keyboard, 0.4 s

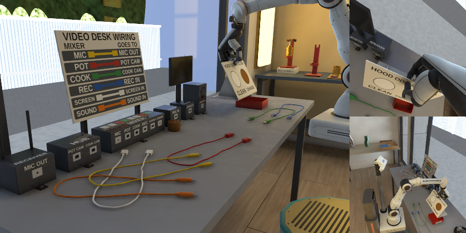R 314 143 1632, 32 91 -27, -70 42 58, 0, tips 24 54 154, 28 73 155, 9 64 89, -14 61 79, -31 59 73. Base. Camera 372, 0 25 97, 100 0 0

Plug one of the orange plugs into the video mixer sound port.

> a15 f2 w78
